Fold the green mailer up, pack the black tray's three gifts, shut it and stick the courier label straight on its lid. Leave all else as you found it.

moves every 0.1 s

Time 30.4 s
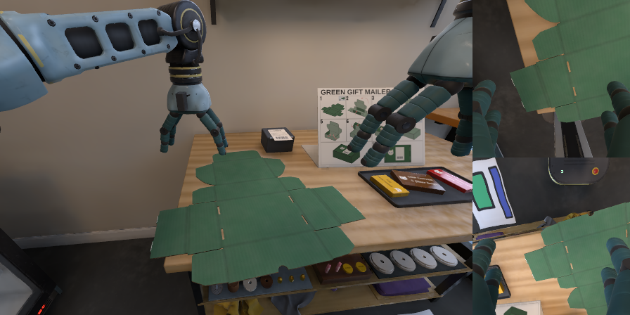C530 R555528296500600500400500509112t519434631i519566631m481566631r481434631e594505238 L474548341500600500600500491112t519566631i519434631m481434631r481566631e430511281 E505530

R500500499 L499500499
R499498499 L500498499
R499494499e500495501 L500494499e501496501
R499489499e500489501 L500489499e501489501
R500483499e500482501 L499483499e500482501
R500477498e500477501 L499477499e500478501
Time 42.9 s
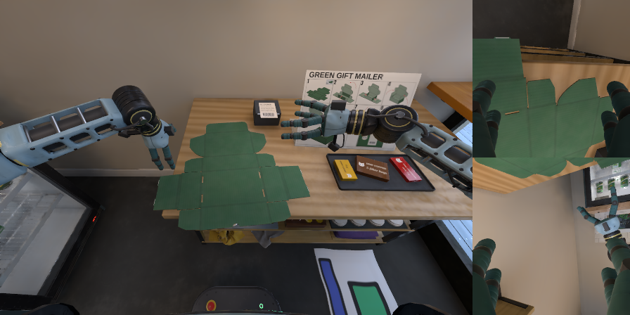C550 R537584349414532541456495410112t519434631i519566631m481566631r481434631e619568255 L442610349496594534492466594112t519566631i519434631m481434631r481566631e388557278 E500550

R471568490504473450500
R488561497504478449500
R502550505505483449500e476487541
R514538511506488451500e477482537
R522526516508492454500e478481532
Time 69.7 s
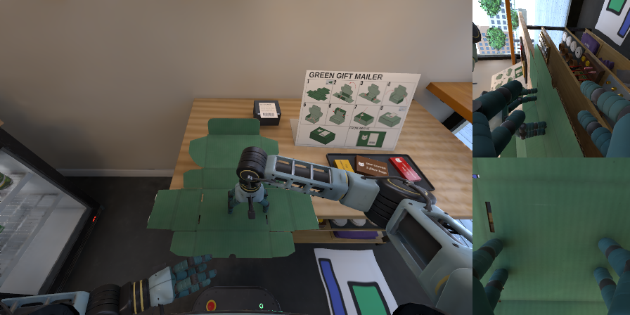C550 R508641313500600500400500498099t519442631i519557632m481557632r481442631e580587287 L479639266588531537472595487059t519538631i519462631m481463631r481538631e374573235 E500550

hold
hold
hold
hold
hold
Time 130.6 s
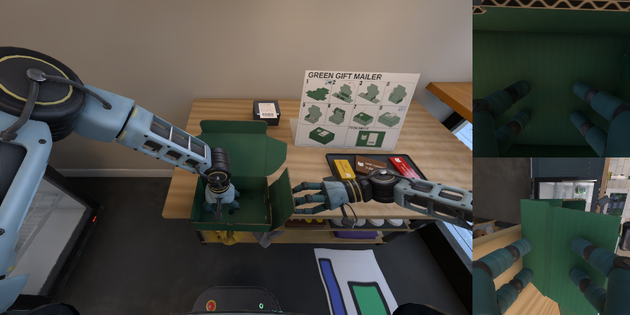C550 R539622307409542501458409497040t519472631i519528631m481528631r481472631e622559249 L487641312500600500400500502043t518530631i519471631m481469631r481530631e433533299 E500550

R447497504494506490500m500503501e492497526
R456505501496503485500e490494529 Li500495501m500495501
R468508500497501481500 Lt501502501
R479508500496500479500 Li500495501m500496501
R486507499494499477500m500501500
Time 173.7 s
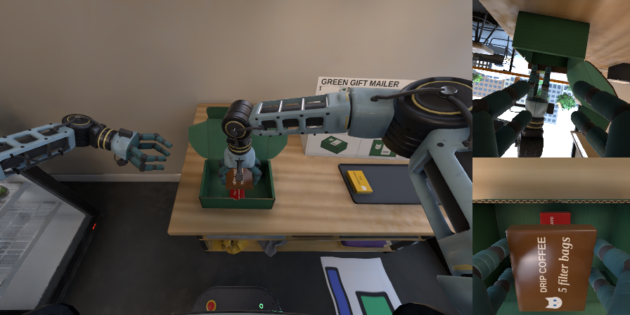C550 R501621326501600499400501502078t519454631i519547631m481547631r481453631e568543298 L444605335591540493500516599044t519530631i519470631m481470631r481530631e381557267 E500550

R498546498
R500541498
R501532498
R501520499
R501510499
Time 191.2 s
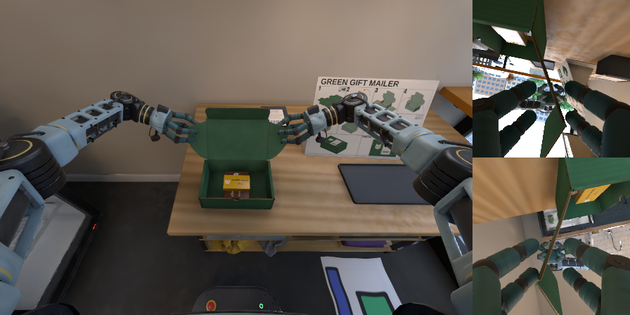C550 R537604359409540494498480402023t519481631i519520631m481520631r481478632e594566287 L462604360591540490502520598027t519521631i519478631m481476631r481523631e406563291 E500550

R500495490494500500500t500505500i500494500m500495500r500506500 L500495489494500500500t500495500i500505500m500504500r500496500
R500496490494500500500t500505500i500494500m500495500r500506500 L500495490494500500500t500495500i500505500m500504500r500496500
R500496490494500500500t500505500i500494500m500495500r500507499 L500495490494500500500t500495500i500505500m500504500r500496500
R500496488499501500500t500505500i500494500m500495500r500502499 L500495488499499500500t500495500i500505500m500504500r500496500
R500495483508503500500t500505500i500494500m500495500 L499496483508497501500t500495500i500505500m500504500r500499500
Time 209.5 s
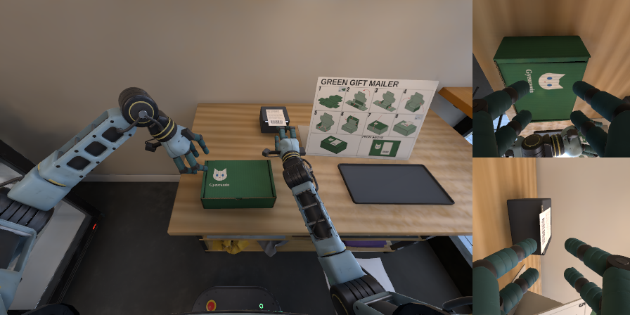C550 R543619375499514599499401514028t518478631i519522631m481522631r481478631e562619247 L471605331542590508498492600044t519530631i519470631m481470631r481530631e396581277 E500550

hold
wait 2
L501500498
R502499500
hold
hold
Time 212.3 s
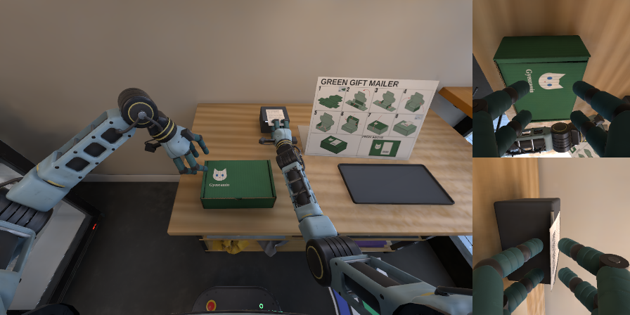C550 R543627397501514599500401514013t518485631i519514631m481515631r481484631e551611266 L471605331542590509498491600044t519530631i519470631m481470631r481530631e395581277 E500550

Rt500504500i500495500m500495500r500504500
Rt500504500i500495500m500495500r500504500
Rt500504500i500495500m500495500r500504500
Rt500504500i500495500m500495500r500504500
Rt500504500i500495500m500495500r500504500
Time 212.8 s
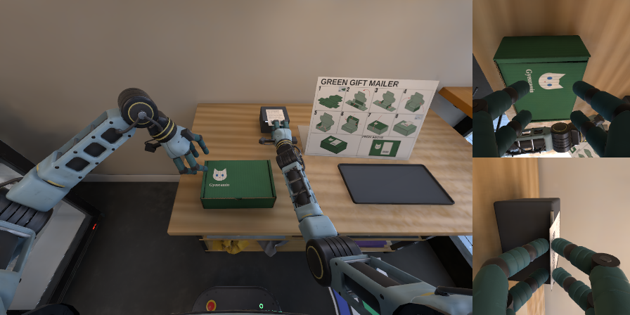C550 R543627397501514599500401514001t518491631i519508632m481508631r481490631e551611266 L471605331542590509498491600044t519530631i519470631m481470631r481530631e395581277 E500550

Rt500504500i500499500m500496500r500504500
Rt500504500m500501500r500504500
Rt501500500r500504500
Rt500502499i500493498m500494498r500503499
Rt500505498i500487495m500487495r500506497
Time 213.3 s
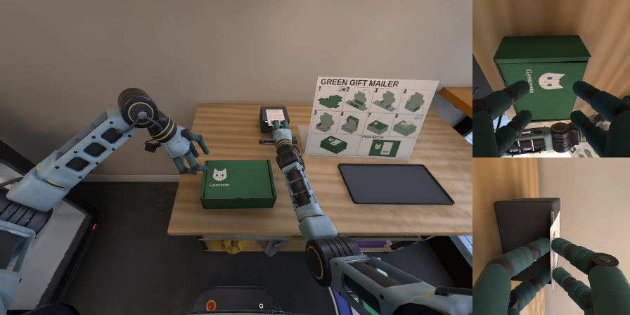C550 R544627397501514599500401514000t519493631i519507632m481508631r481493631e551611266 L471605331542590509498491600044t519530631i519470631m481470631r481530631e395581277 E500550

Rt500508496i500484493m500484493r500511494
Ri500486493m500486494r500513493
Rm500487494
Rr500512494
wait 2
R501494499 L505500502t500497500i500504500m500504500r500496500
R501487498 L509500505t500491498i500514497m500514497r500486497
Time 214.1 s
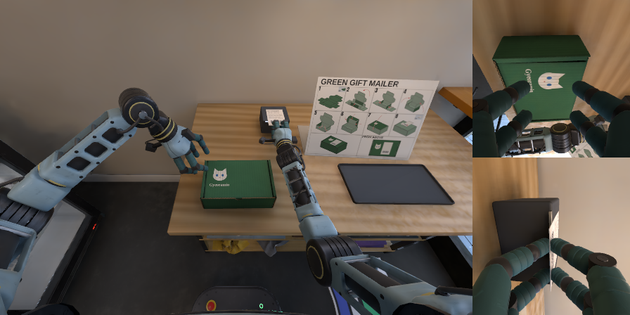C550 R544626397501514599500401514000t519494630i519505631m481506631r481494630e551611266 L472605332542590509498491600040t519528631i519472631m481472631r481528631e396581277 E500550

R502471495 L512499508501500500500t500496499i500506499m500506499r500494499
R500460487 L513499508t500501501i500499501m500499501r500501501
R494460470 L513498507502500500500
R486469456499500500500 L513499507t500502501m500496501
R480479444e507517460 L512500508m500498500
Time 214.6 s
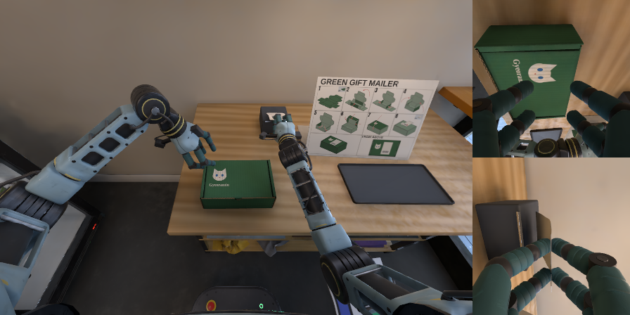C550 R541612387501515599500401515000t519494630i519506631m481505631r481494630e559615260 L477605335542590510499490599037t519527631i519474631m481474631r481526631e400581281 E500550

R478485438499500500500e502516455 L512500508501500500500
R476488435499499500500e497514451 L512499509502500501500r500501500
R475489435498499500500e491511450 L512499508
R472492436498500500500e485508450 L512499508
R469495437498500500500 L512500508501500500500
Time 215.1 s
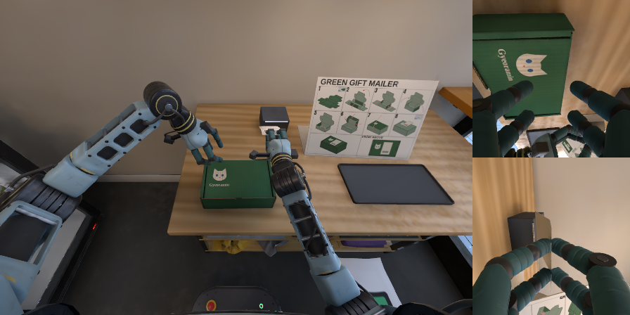C550 R530608360500518598500402518000t519494630i519506631m481505631r481494630e558621240 L482606339542590511499489599037t519527631i519473631m481473631r481527631e405581285 E500550

R466498438498500500500 L512499508
R464499439498500500500 L512499508502500500500
R464499439498500500500 L512499508
R464499439497500500500e480489448 L512500508502500500500
R464499439e484486450 L513499508
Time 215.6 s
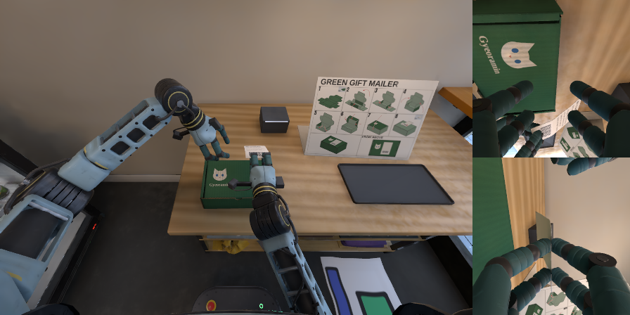C550 R514608334499522597499403522000t519494630i519506631m481505631r481494630e549619217 L487606343542590512499487599037t519527631i519473631m481473631r481527631e410580288 E500550

R467499442497500500500e488484454 L512499508
R477499459 L509499505501500500500
R488499478
hold
L501500500
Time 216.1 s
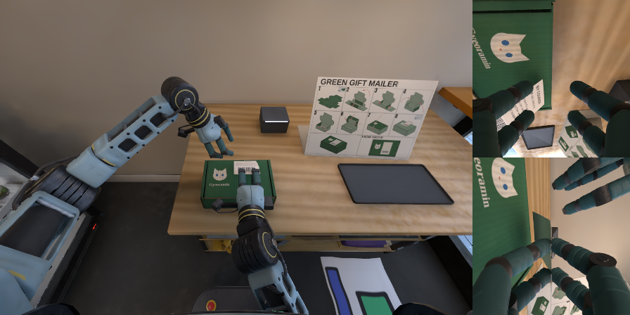C550 R507608321499524597499403524000t519494630i519506631m481505631r481494630e546615205 L490605346542590513499486599037t519527631i519473631m481473631r481527631e413580290 E500550

hold
hold
R500506498495500500500 L507501499
R500513498489500500500e498503508 L514503499
R500517498486500500500e501505513 L520504500
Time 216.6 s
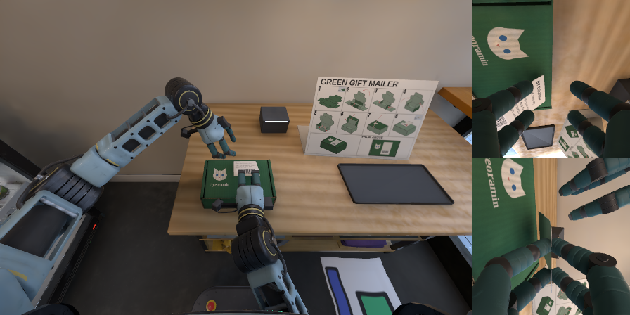C550 R507611321500531595499405531000t519494630i519506631m481505631r481494630e545615205 L493606346542590513499486599037t519527631i519473631m481473631r481527631e415580290 E500550

R500517497485499500500e499505513 L522505500
R500516496485499500500e496503510 L522505500
R500516495486500500500e497504511 L522505499
R500516495486500500500e500505514 L521504499501500499500
R500515495487500500500e499504513 L521505499
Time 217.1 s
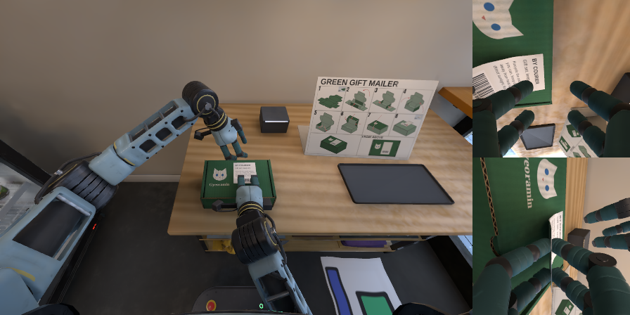C550 R506618319499550586499414550000t519494630i519506631m481505631r481494630e545617210 L502608346542590513499486599037t519527631i519473631m481473631r481527631e421581293 E500550

R501510496490500500500 L519511499
L517517499
R500501498 L515521499
L514522499
L510519499
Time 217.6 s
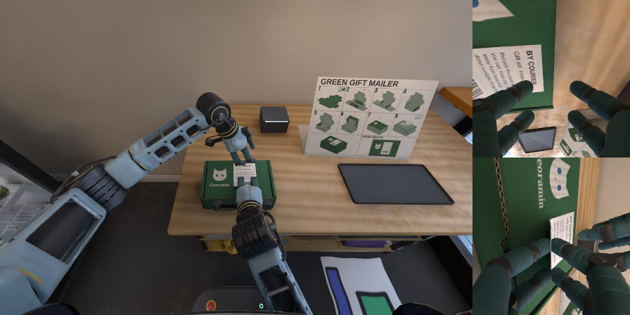C550 R506621319499556583500417556000t519494630i519506631m481505631r481494630e544617212 L509616346542590513499486599037t519527631i519473631m481473631r481527631e426583293 E500550

L506516498
L502513499
L500511499
L499509499
hold
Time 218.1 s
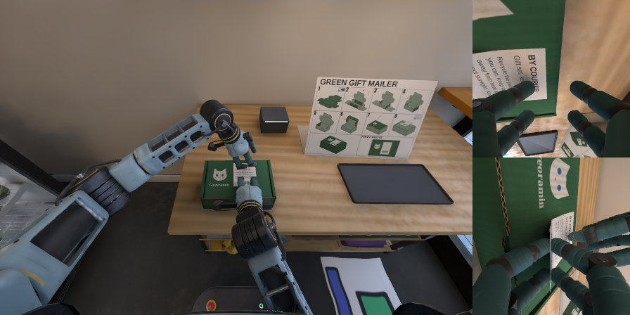C550 R506621319499556583500417556000t519494630i519506631m481505631r481494630e544617213 L510620346543590513499486599035t519527631i519476630m481473631r481527631e427585293 E500550

L499507501i500497501
Li500496502
Li500495502
hold
Li500495503
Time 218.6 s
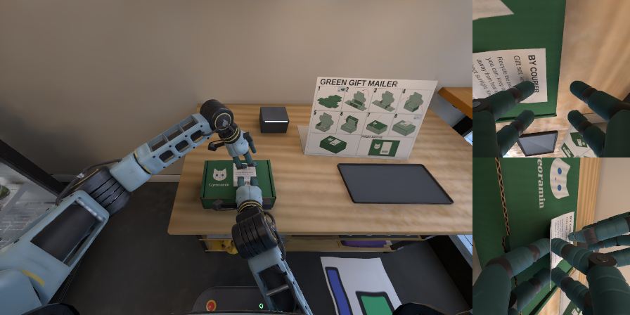C550 R506621319499556583500417556000t519494630i519506631m481505631r481494630e544617213 L510620346542590512499487599035t519527631i519475629m481473631r481527631e428584293 E500550

Li500494503
Rt501500500i500502500m500502500r500501500
Rt501500500r500501500 Li500493503
Rt500501500i500502500m500502500r500501500
Ri500502500m500502500r500500499 Li500492503
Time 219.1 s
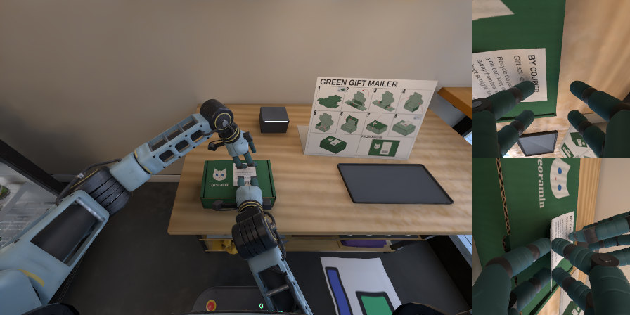C550 R506621319499556583500417556000t519494631i519508632m481508631r481494631e544617213 L510620346542590512499487599035t519527631i519475630m481473631r481527631e428584293 E500550

Rt499500500i500502500m500502500
Ri500502500m500502500 Li500491503
Ri500502500m500502500r500501500
Li500490504
hold
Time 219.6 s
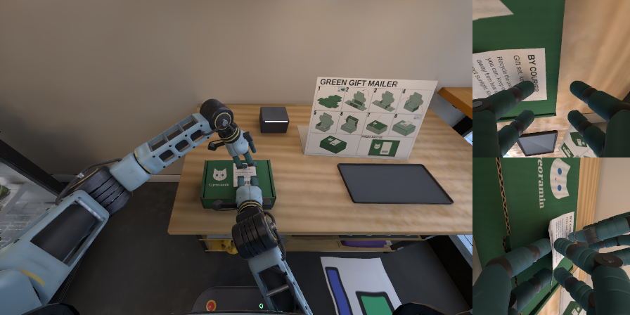C550 R506620319499556583500417556001t518494630i519511632m481511631r481494630e544617213 L510620346542590512499487599036t519527631i519475631m481473631r481527631e428584293 E500550

hold
Ri500502500m500503500 Li500489503
hold
Ri500502500m500503500 Li500488502
Ri500502499m500503500
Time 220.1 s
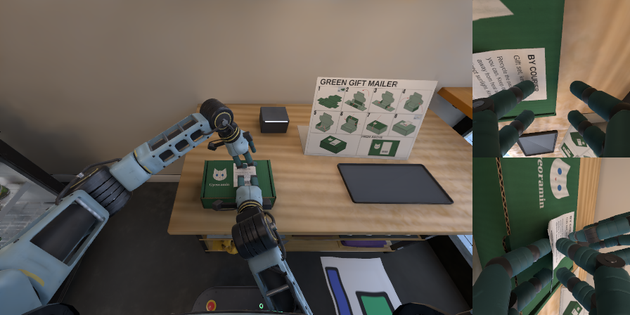C550 R506620319499556583500417556003t518494630i519513632m481514631r481494630e544617213 L510620346542590512499487599036t519527631i519475632m481473631r481527631e428584293 E500550

Rm500504500 Li500487502
Ri500503500
R501501501 Li500487502
R501501502
Li500486502
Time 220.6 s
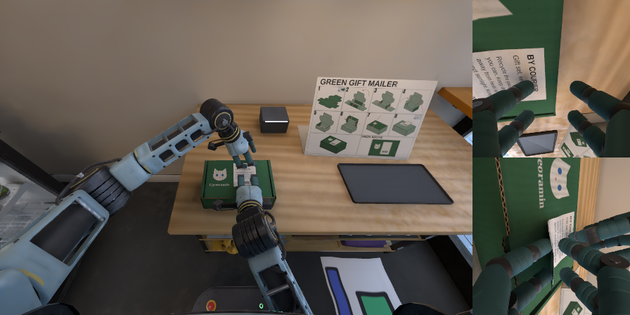C550 R506621319499556583499417556006t518494630i519515631m481517631r481494630e544617213 L510620346542590512499487599036t519527631i519474631m481473631r481527631e428584293 E500550

hold
Li500486501
hold
hold
R500501499i500504500m500505501 Li500485502
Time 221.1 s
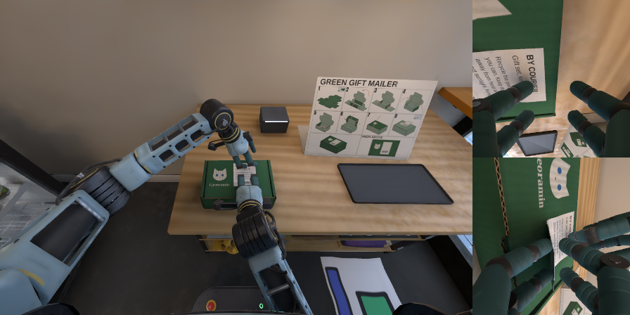C550 R506621319499556583500417556006t518494630i519516631m481517631r481494630e544617213 L510620346542590513499486599037t519527631i519474630m481473631r481527631e428584293 E500550

R500501498
R500501497499500500500i500504500
R500500495498500500500i500504500m500504500
R500499494497500500500i500504500m500504500e501500501
R500498493496500500500i500505501m500504500e503502504 Li500485503
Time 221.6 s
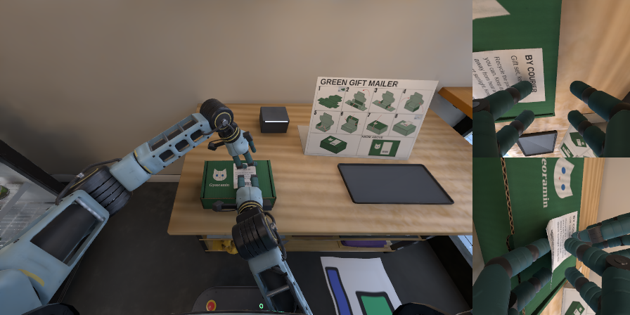C550 R506621318499558582499418558013t518492631i519522632m481524632r481493631e544617212 L510620346542590512499487599038t519527631i519472630m481473631r481527631e428584292 E500550

R500497492496499500500i500505500m500504500e505503506
R500497492496499500500i500505500m500504500e505503506
R500498493497500500500e503502504
R500500495496500500500i500503500e499500503 Li500488503
R500500496496500500500i500503500m500502499e498500503
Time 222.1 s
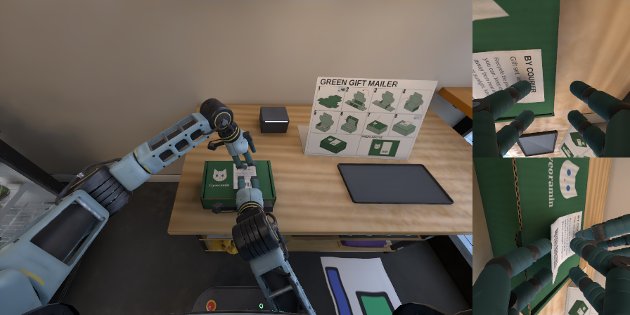C550 R506621315499562578499422562018t518493631i519528632m481528632r481494630e546618215 L509620346542590512499487599039t519527631i519472631m481473631r481527631e428584293 E500550

Ri500502499m500502499
hold
Li500488502
Ri500501500 L500500500500500500500i500489502
hold
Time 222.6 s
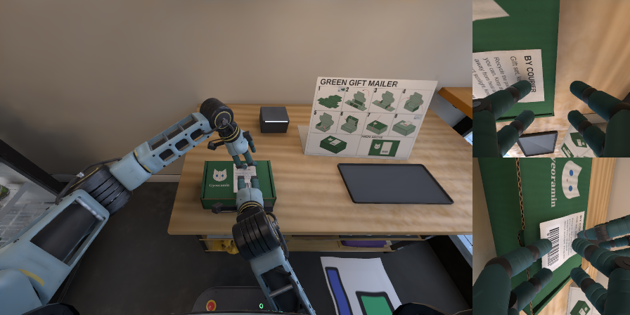C550 R506621315499564577499423564020t518493631i519529631m481530631r481494630e545618215 L509619346542590512499487599040t519527631i519471632m481473631r481527631e428584293 E500550

hold
Li500491501
Li500493501
Li500494500
Re509503509 Li500496500
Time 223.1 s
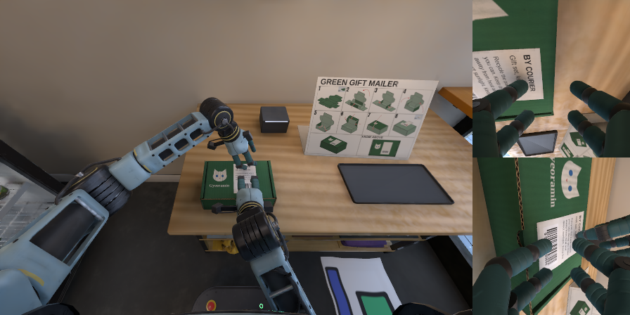C550 R506620314499564577499423564020t518493631i519530631m481530631r481494630e545618214 L509619346542590512499487599043t519527631i519468633m481473631r481527631e428584292 E500550

Re521507521 Li500497500
Re530509531 Li500498500
R501500498t500486501i500492500m500492500r500484501e531508533 Li500499500
R501498493498500500500t500484501i500493500m500493500r500483501e519504523 L501499498i500500499
R501497488495500500500e507501511 L500496498i500501500
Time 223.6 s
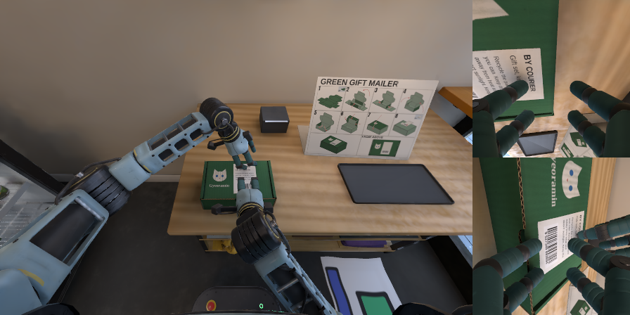C550 R506620313499564577499423564027t518481631i519524631m481524631r481482631e555621224 L509619346542590512499487599042t519527631i519468632m481473631r481527631e427584292 E500550

R500495484494500500500i500498500e500500504 L500493497i500501500
R503495483494501500500t500496500r500495500e500500504 L500491497i500504500
R512495485495505500500e506501507 L500491496i500504499
R523496489495510500500r500499500e512501510 L500491497
R530497492496512500500t500500499e517500512 L500492497
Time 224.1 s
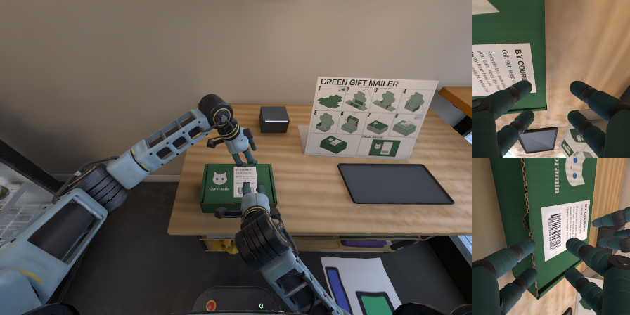C550 R511618307504570571504429570031t518476631i519523631m481523631r481476631e558621226 L509616345542590512499487599039t519527631i519472631m481473631r481527631e427583293 E500550

R533497494497513500500t500501500e518499511 L501493493499500500500
R534497496498514500500e515499506 L501497476496500500500
R534497498499514500500 L501502459493500500500
R534497499500514500500 L501506446491500500500
R531498499500513499500 L501508446490500500500
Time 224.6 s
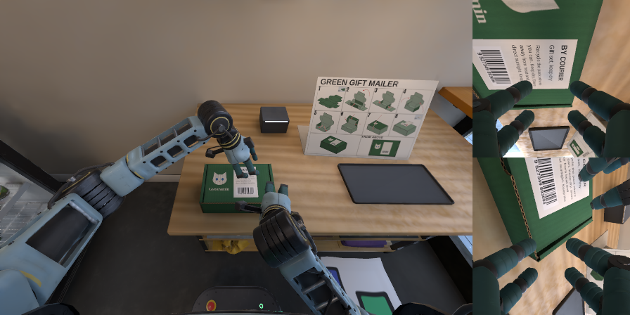C550 R526617306516572568518430570030t518477631i519523631m481523631r481477631e564621228 L510616331542590506499494600038t519527631i519473631m481473631r481527631e424585291 E500550

R521498500500509499500 L501510462490500500500
R511499500 L501512480492500500500
L501513493
L500512498497501500500
L500511499
